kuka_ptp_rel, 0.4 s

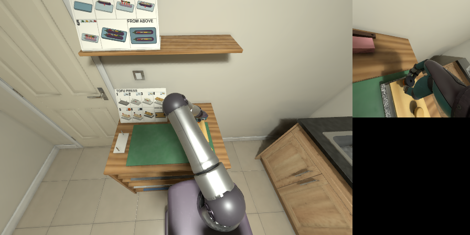R joints -24 71 -36 84 15 10 48, 651 -67 117, -1 2 -100, 70 -71 -2, 26, tips 19 27 124, 23 68 125, 6 67 125, -10 43 56, -22 42 51. Torso joints 913. Base. Camera 21 152 933, 63 -4 -77, -5 -100 0

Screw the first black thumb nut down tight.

PTP_REL {A1 2.30, A2 12.68, A3 -12.57, A4 -26.48, A5 6.80, A6 46.90, A7 43.87}
GRIP(11.2)
